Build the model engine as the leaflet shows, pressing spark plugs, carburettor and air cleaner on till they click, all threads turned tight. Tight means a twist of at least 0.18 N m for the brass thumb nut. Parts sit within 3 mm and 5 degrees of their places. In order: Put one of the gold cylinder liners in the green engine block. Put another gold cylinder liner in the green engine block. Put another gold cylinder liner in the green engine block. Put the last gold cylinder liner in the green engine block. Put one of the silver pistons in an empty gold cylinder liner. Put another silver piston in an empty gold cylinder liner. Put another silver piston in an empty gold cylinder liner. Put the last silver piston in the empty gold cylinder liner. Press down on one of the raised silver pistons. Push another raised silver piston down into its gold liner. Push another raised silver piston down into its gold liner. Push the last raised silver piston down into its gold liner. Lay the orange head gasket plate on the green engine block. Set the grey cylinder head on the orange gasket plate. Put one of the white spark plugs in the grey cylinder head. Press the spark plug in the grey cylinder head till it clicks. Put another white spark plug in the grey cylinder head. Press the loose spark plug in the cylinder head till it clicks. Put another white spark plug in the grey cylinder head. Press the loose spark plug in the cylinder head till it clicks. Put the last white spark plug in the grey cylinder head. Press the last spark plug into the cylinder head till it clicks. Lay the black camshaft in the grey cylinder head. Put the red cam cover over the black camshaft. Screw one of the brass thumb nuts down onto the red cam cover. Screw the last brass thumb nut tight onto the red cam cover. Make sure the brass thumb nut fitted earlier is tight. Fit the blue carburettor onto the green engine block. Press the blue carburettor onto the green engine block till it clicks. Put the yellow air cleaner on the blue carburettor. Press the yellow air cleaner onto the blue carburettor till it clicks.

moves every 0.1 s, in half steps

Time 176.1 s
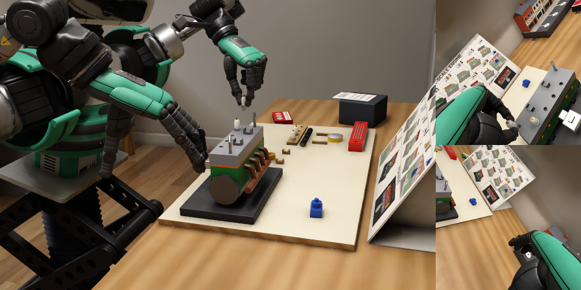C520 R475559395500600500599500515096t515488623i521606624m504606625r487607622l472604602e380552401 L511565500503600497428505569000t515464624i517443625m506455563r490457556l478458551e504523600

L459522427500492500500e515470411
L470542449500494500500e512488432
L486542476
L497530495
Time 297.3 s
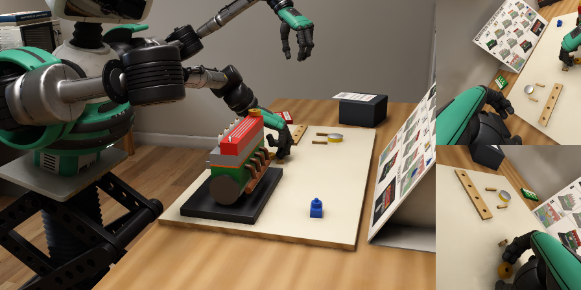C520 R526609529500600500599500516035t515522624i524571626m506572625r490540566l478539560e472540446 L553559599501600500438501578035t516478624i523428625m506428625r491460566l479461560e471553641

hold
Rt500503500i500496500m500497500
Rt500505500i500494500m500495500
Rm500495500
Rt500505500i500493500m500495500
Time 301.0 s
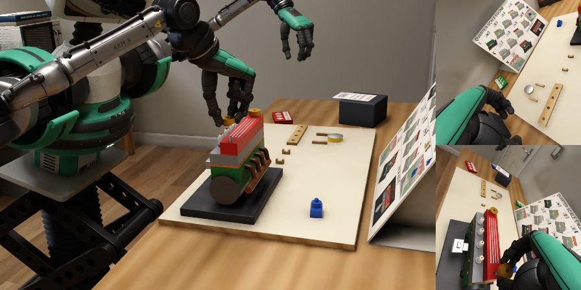C520 R501564460500600500577500563018t515529624i523561626m506563625r490543556l478542551e417543399 L553559599501600500438501578035t516478624i523428625m506428625r490460566l479461560e471553641

R499504502m500494498
hold
R500500500
hold
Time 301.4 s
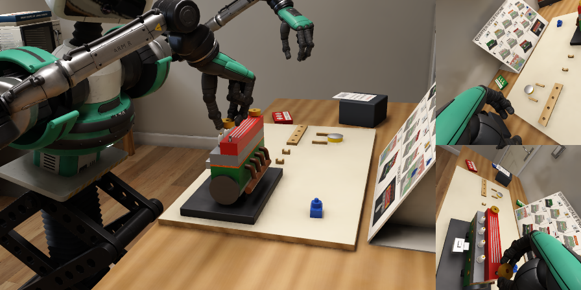C520 R501565460500600500577500563019t514528624i523561625m506563625r490543556l478542551e417543399 L553559599501600500438501578035t516478624i523428625m506428625r490460566l479461560e471553641

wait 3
R499500502
hold
hold
R500498500
R502502501
R502508504498500499500t501511498i500496499
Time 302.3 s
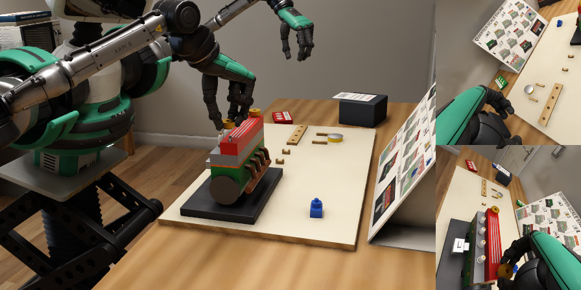C520 R501566460500600500577500563019t514528624i523561625m506563625r490543556l478542551e417543399 L553559599501600500438501578035t516478624i523428625m506428625r491460566l479461560e471553641

R502512504497500497500
R503514503497500497500
R502510501
R499504502498500499500
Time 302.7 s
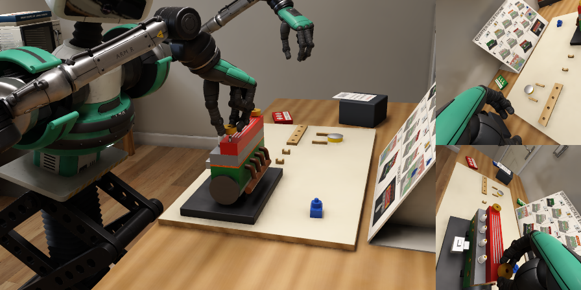C520 R502568461502600498577500563019t515529625i524561626m506563625r490543556l478542551e418544399 L553559599501600500438501578035t516478624i523428625m506428625r491460566l479461560e471553641

hold
hold
hold
R500500497
hold
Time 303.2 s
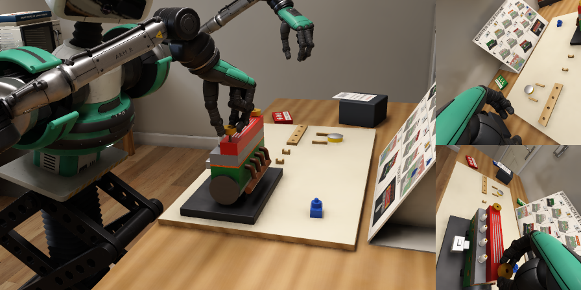C520 R501569461502600498577500563019t515529625i524561626m506563625r490543556l478542551e417544399 L553559599501600500438501578035t516478624i523428625m506428625r490460566l479461560e471553641

R501502498
R500506500
R500510500
R500512500
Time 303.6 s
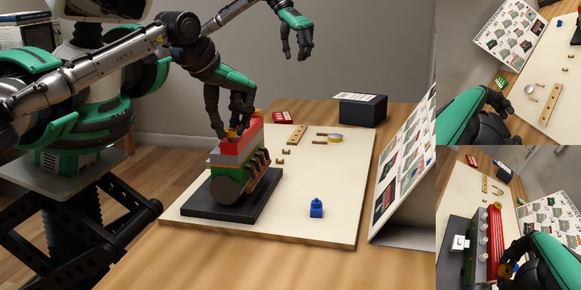C520 R502570460502600498577500563019t515529625i524561626m506563625r490543556l478542551e417545398 L553559599501600500438501578035t516478624i523428625m506428625r491460566l479461560e471553641

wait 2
R499500502t502511497m500493497
hold
Rt501508498i499497499m500495498
Rt500503500i500499500m500498500
Rt500499500i500501500m500501500
Rt500499500i500502500m500502500
Rt500498500i500502500m500502500
Rt500498500i500503500m500503500
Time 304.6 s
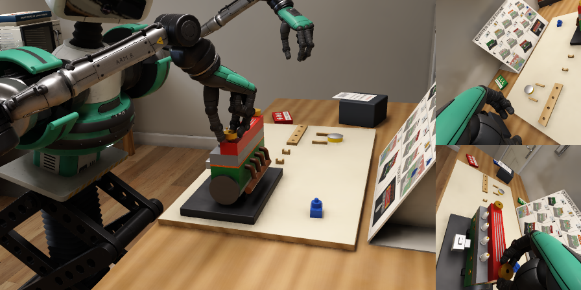C520 R502571461502600498577500563022t515526625i524562625m506565626r490543556l478542551e417545398 L553559599501600500438501578035t516478624i523428625m506428625r491460566l479461560e471553641

R500500503t500495500i500507500m500505500r500499501l500499501
R502500517t500495500i500509500m500506500r500497503
R503502534t500497500m500505500r500498506l500499504e519488505
R518502538r500499504l500499504
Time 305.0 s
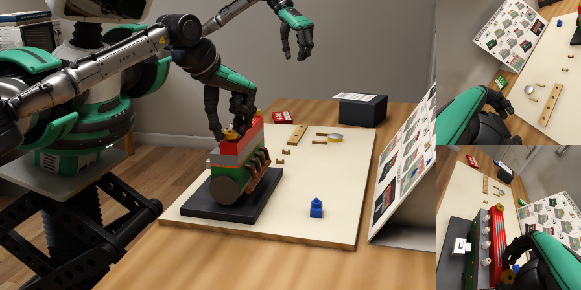C520 R502571464502600498577500564036t514520625i524571626m506571626r490540559l478541552e419544399 L553559599501600500438501578035t516478624i523428625m506428625r491460566l479461560e471553641

R533500533t501502499r500500503l501499506
R541498513r500500502l501500503
R540498492t498505499r500500502l500500503
R529498472t495504499r500500502l500500502
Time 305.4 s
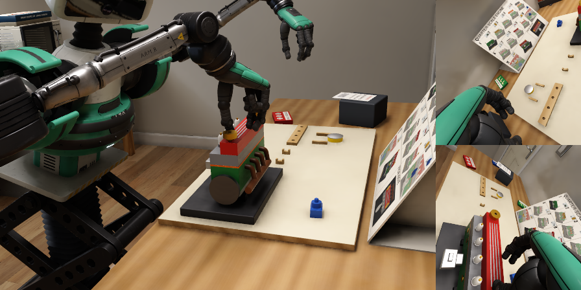C520 R509571468502600498577500563034t520523624i524572626m506572626r490540563l479540557e427543401 L553559599501600500438501578035t516478624i523428625m506428625r491460566l479461560e471553641

R511500459t493501500r500500502l500499502
R489500457t493498500r500500502
R471502466500500500500t495493501r500500502
R460502485t498490502
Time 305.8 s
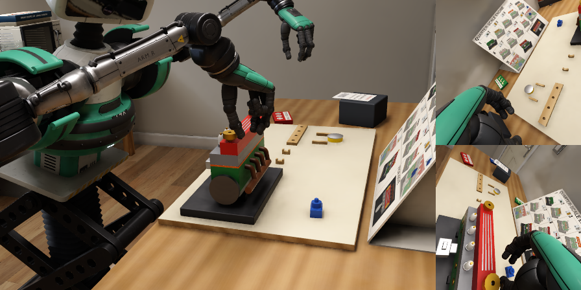C520 R509571461502600498577500563028t512529623i524572626m506572626r490540565l478539559e423544400 L553559599501600500438501578035t516478624i523428625m506428625r490460566l479461560e471553641

R458502504t501489502
R470502524t504492501
R486502538t506496501
R510500537t505500500e525486508
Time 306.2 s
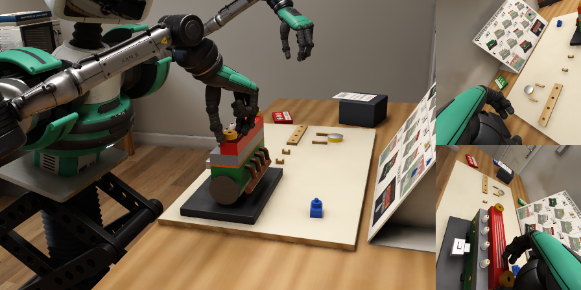C520 R503571463502600498577500563040t511516625i524572626m506572626r490540566l478539559e420545399 L552559598501600500438501578035t516478624i523428625m506428625r491460566l479461560e471553641

R528500529t504503500
R538498511t502506500
R539500491t499508499
R529500472t496509499
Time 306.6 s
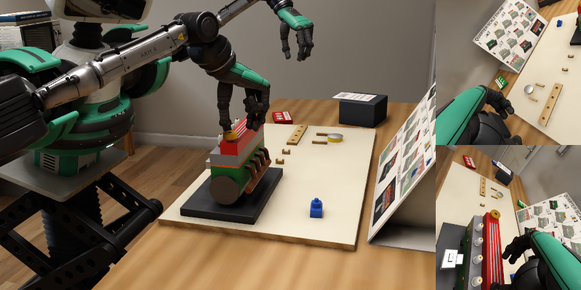C520 R509571468501600498577500563038t523519625i524572626m506572626r490540566l478539559e427543401 L552559599501600500438501578035t516478624i523428625m506428625r491460566l479461560e471553641

R512500458t492505499
R490500455t491500500
R471502463t492495501
R459502484t495491501
